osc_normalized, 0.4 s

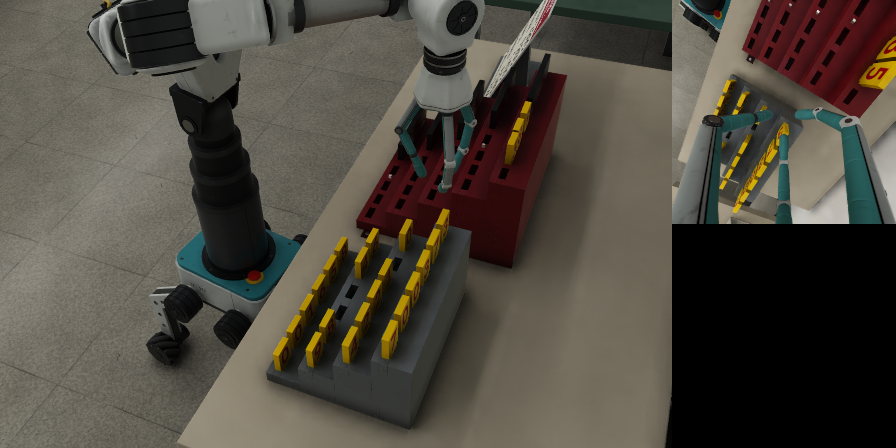R 621 -127 1017, 1 0 -100, 99 15 1, 40, tips 0 -27 200, 23 13 200, -23 13 200. Base. Camera 984 -941 1772, -41 59 -70, 85 53 -5

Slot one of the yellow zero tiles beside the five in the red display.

[-0.097, -0.201, -0.402, 0.000, 0.000, 0.000, 0.55, 0.000, 0.000, 0.000, 0.000, 0.000, 0.000, 0.000, 0.000, 0.000, 0.000, 0.000, 0.000]
